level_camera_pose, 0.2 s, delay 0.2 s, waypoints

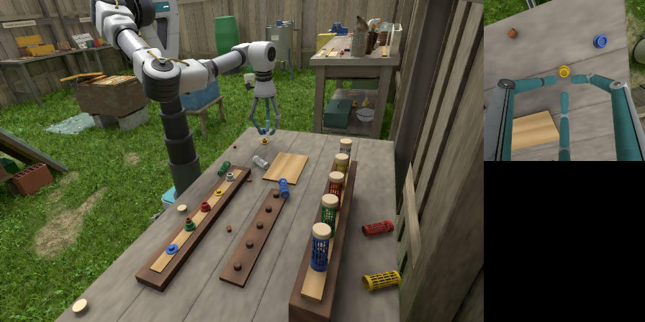R 59 447 977, 0 100 0, 95 0 31, 28, tips 0 -21 199, 18 10 199, -18 11 200. Base. Camera 1303, -5 51 86, 100 9 0
R515612494500600500595500531028t500500500i500500500m500500500 B500500500

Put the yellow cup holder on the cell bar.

R513615495500600500595499531028
